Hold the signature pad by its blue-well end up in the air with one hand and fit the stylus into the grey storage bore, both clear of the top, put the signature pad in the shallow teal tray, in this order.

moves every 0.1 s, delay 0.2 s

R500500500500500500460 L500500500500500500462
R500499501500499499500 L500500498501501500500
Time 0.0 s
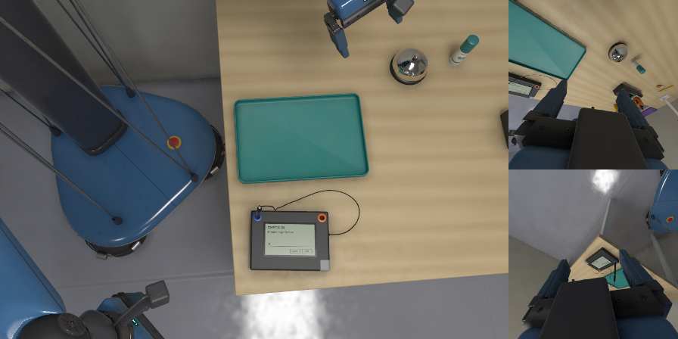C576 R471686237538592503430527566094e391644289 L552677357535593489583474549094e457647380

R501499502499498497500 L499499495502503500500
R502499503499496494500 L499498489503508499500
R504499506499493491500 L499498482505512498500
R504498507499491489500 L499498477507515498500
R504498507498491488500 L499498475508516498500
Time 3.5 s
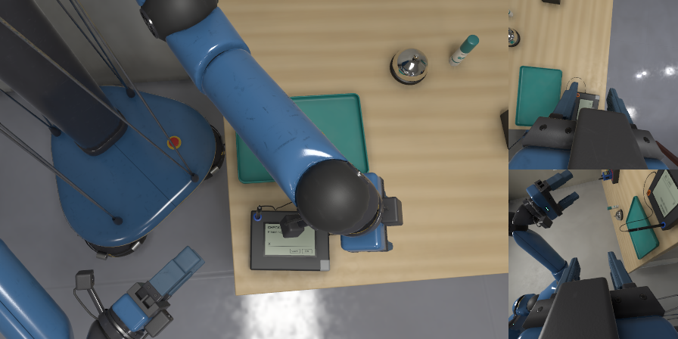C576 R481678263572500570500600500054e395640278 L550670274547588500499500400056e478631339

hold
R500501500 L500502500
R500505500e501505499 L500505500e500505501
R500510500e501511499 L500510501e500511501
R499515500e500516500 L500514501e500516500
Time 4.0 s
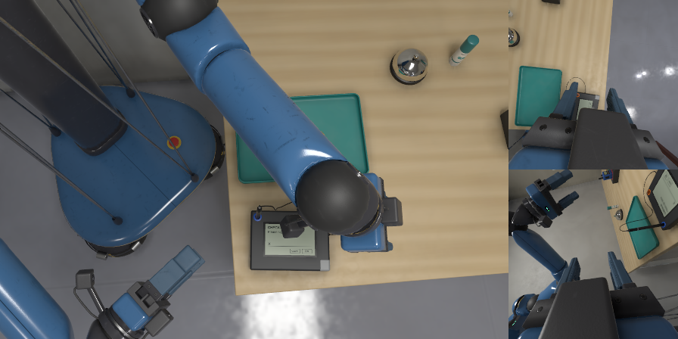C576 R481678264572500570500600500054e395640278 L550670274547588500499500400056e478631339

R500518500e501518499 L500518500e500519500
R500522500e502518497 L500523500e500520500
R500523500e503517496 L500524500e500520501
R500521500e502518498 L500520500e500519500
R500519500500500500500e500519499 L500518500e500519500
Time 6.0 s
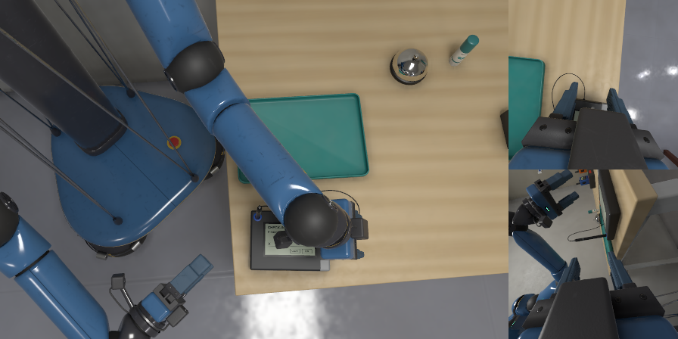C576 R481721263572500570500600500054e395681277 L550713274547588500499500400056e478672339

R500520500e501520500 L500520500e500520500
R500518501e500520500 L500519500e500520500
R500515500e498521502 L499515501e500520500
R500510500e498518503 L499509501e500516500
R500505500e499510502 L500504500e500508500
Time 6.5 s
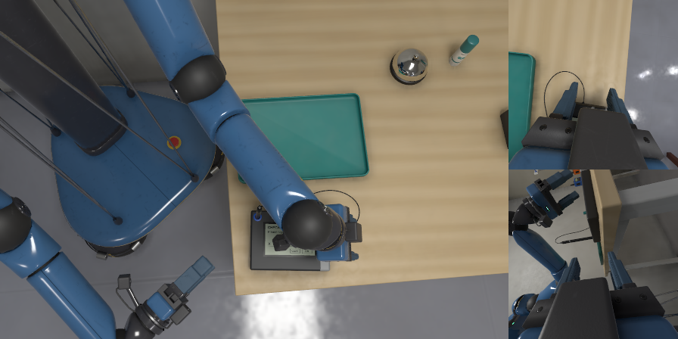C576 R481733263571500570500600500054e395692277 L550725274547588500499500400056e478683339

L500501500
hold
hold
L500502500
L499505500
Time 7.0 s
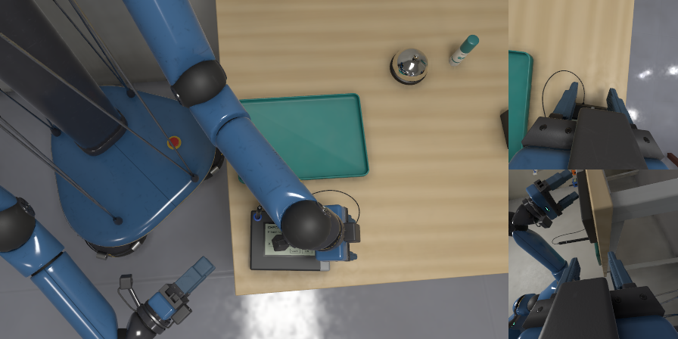C576 R481735263572500570500600500054e395697278 L550727274547588500499500400056e478688339

L498510500
L496515500
L493517500
L488513500
L484506500
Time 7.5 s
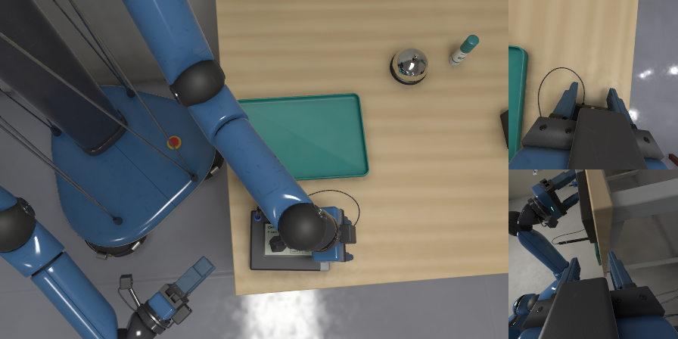C576 R481735263572500570500600500054e395697278 L549732274547588500499500400056e477688340

L479502500500500502500
L473502501500500503500
L471501501500501503500
L472501501501500503500
L478501500501500502500
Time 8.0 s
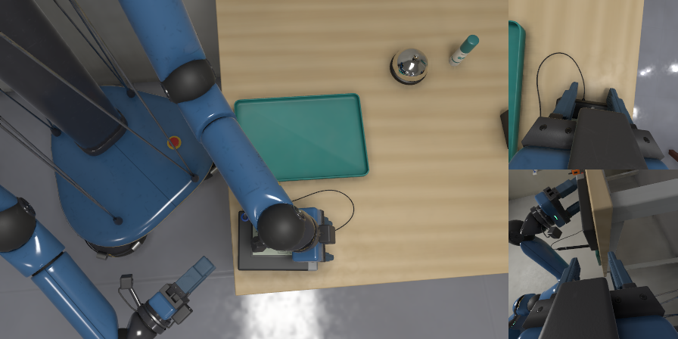C576 R481735263572500570500600500054e395697278 L538734274545589499499500400056e472691342

L485501500
L493501500500500501500
hold
L499501500
hold
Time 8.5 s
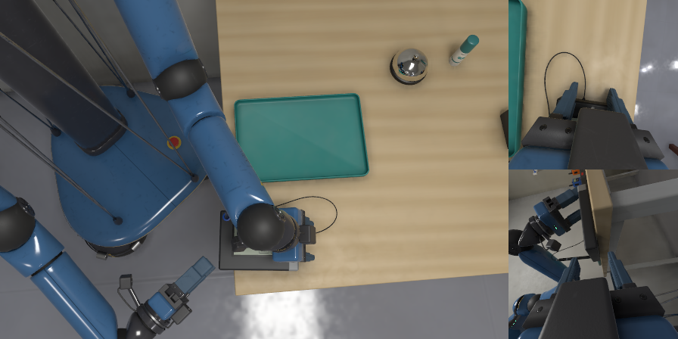C576 R481735263572500570500600500054e395697278 L530734274543590500499500400056e468693344

hold
L501495500
L503487501500500500480
L504475501
L500468502500501499500
L488466506499503496500
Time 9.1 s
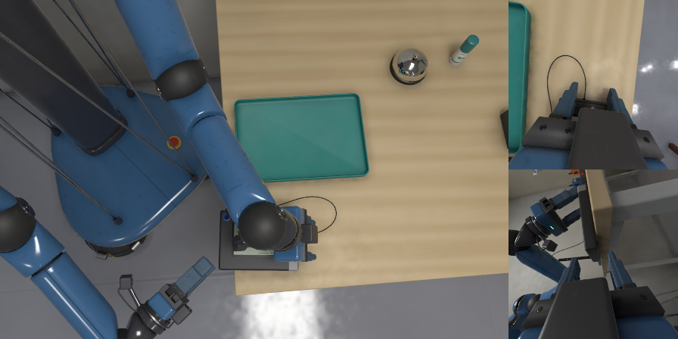C576 R481735263572500570500600500054e395697278 L531730274543590500499500400056e469693344

L475467509499504493500
R499499501 L465468511499505491500
L459471513498506490500
L456475514498507489500
L454479514498508487500
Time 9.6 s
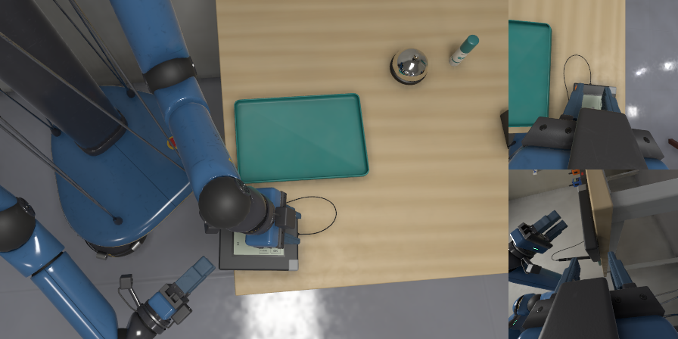C576 R481735264572500570500600500054e395697278 L519712278552585494491498400036e463696348

L453487513498509486500
L453495513498509485500
L456504512498509485500
L460511510498509486500
L471513507498507489500
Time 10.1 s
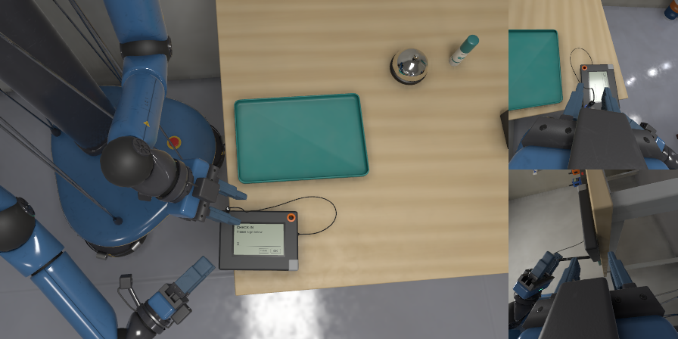C576 R481735264572500570500600500054e395697278 L493704286570568480475498403036e450702365

L483512504499505493500
L492507502
L497502500500501499500
hold
hold
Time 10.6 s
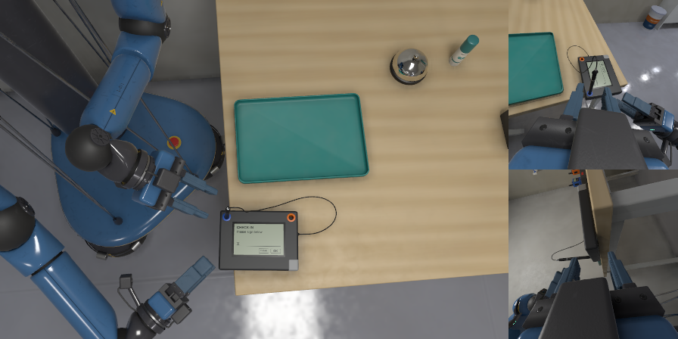C576 R481735264572500570500600500054e395697278 L482709288577557472465500406036e448704379

R502500502 L504500500500500502500
R505500505 L509500498500500504500
R509500508500500499500 L513499495501500504500
R511500510 L516499494502500504500
R511500510 L516500494501500503500
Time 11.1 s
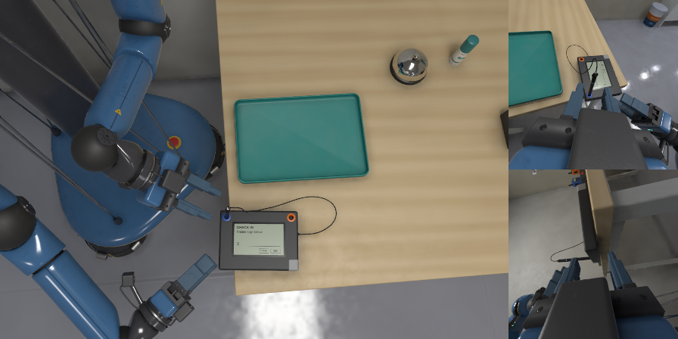C576 R482735265572500570500600500054e395697278 L485709288575560472465499406036e448704379

R509500509 L514500495
R506499507 L510500497
R504499505 L506500498
L503500499
hold
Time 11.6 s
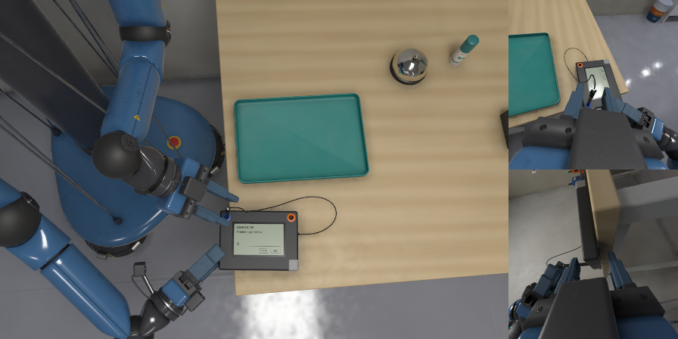C576 R487735270572500570501600500054e397697280 L492710285573562473465500406036e448704375

hold
R500500500500499500460 L499500500500500500464
R500500500500499500460
R500499500500500500460
R500499500500500500460
R500500500500500500467
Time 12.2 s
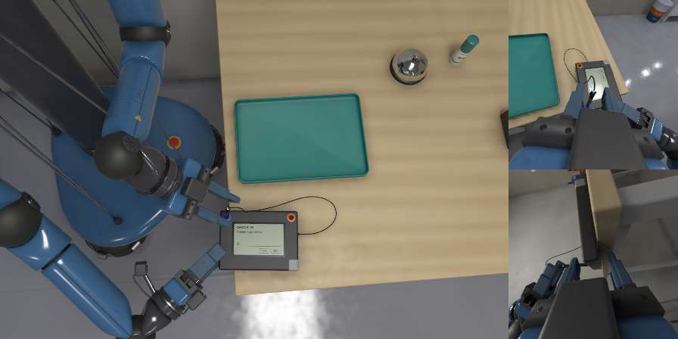C576 R487735270571500570501600500054e397697280 L492710285573562472465500406036e448704375

hold
hold
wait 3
L501496500
L501492500
L501487500
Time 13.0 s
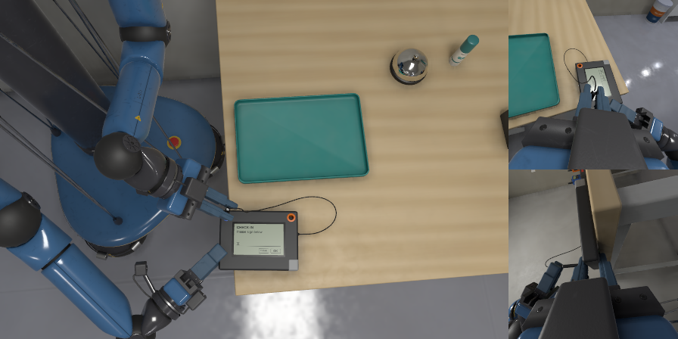C576 R487735270571499570501600500024e397697280 L492710285573562472465500406012e448704375

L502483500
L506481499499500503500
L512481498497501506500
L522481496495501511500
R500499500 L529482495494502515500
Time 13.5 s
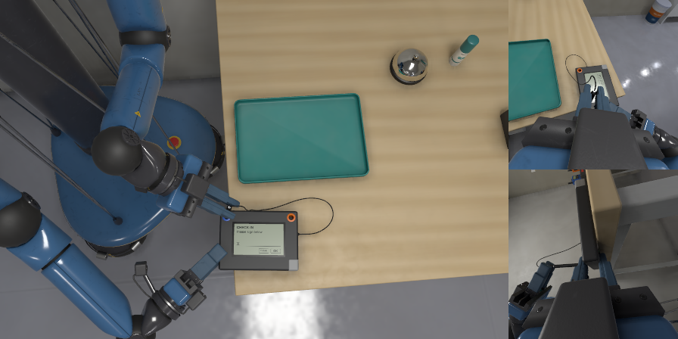C576 R487735270571499570501600500024e397697280 L494702284572564472465498406012e449703371

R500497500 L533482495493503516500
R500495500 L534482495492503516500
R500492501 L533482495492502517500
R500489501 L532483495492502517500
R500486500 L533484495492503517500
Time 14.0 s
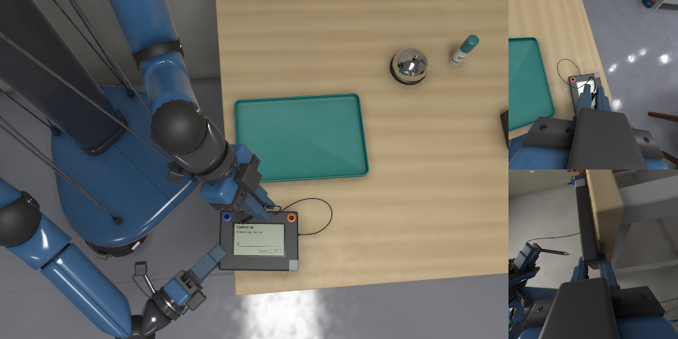C576 R487734270571500570500600500024e397697280 L510692282551576460464477410012e457701360

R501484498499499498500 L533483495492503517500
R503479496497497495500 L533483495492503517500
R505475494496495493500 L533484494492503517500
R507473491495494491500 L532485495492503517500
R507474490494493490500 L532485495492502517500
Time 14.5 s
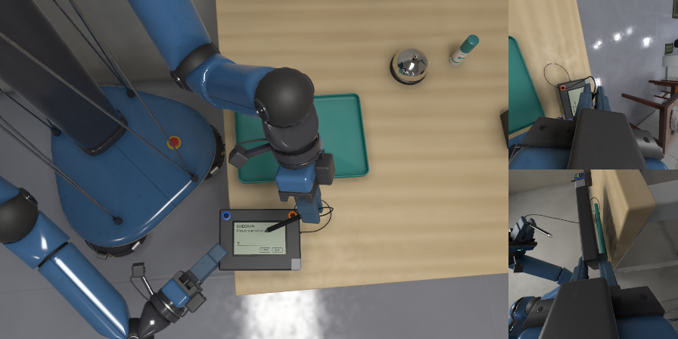C576 R488726269570500572503600497024e396698281 L528683279522581446472453417012e478693351

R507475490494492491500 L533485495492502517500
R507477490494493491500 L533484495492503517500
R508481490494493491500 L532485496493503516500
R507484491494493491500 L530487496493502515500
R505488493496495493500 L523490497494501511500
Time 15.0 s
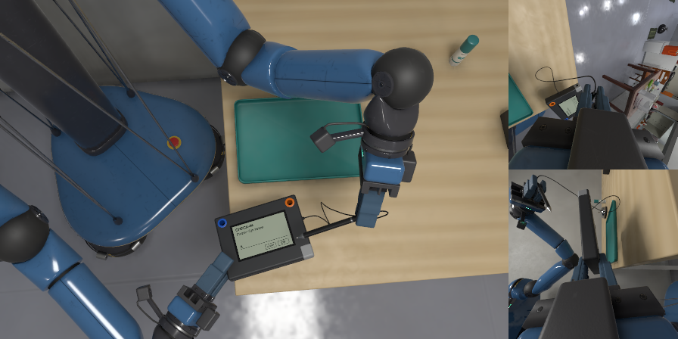C576 R492714264560499580518598488024e404692272 L545676276495576435485435425012e499681349

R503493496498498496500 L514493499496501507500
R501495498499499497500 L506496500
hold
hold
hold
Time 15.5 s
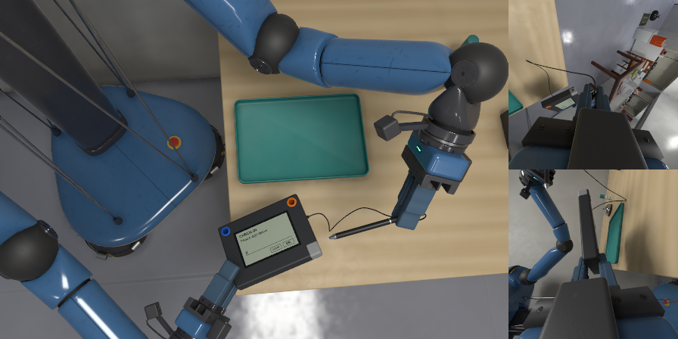C576 R495708260552500585531593482024e411686266 L558671275477566428498426433012e510671349

L499499500500500501500
hold
hold
hold
hold
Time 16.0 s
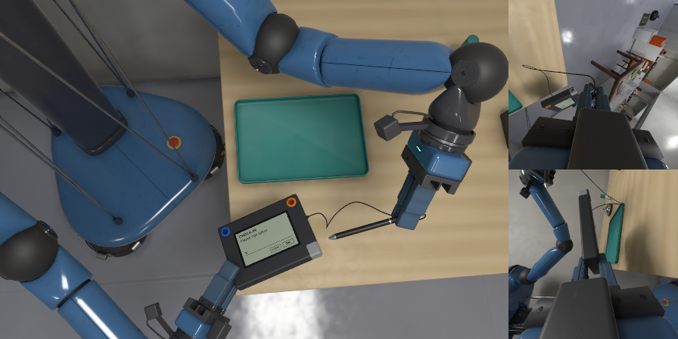C576 R495708260552500585531593482024e411685265 L558670275476566428498426433012e510671349

hold
L500500500
hold
hold
hold
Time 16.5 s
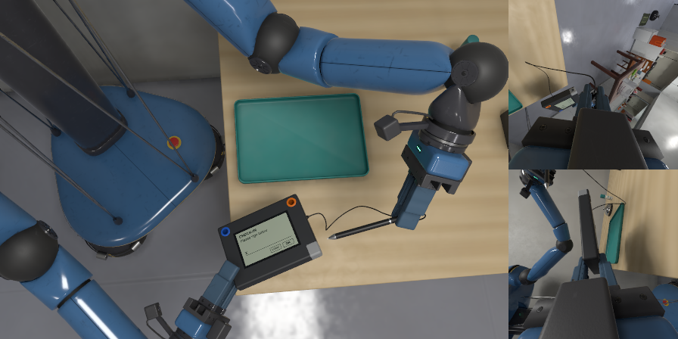C576 R495707260552500585531593482024e411685265 L558670275476566428498426433012e510671349

L500504501500499500500
L501510502499498500500
L502517504499497500500
L503524505499496501500
L503528505498495501500
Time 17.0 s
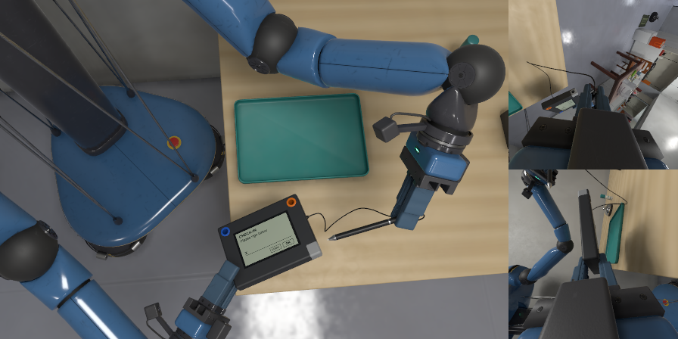C576 R495707260552500585531593482024e411685265 L558673275477565428499426433012e509672350

L503529505498495501500
L502526505498495501500
L501522504499495501500
L497515501
L494509499500499500500
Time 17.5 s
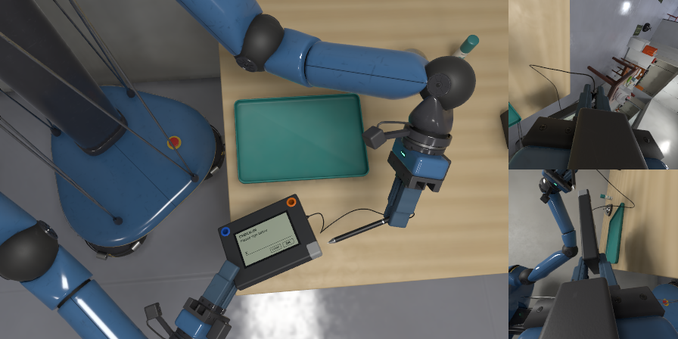C576 R495707260552500585531593482024e411685266 L560686277482563424506424435012e503680355

L492504497
L492502497
L494501498
L496500499
hold
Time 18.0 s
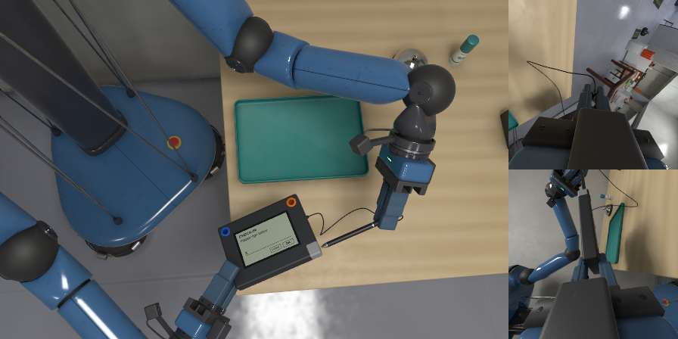C576 R495707260552500585531593482024e411685265 L557693277485562423509424436012e499684356

L498499500
hold
hold
hold
hold
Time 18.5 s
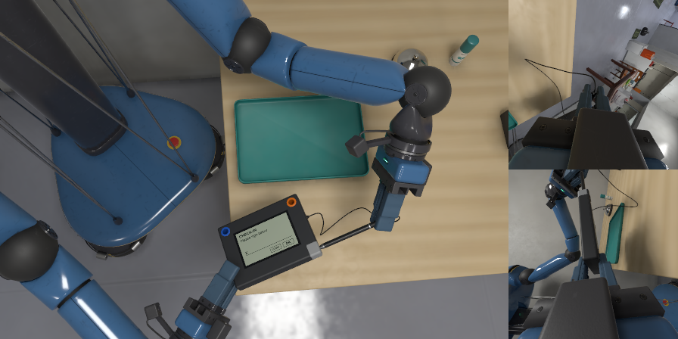C576 R495707260552500585531593482024e411685265 L556693276484562423509424436012e499684356

L498500500
L496501499
L492501497
L488502495
L483503493
L480504492
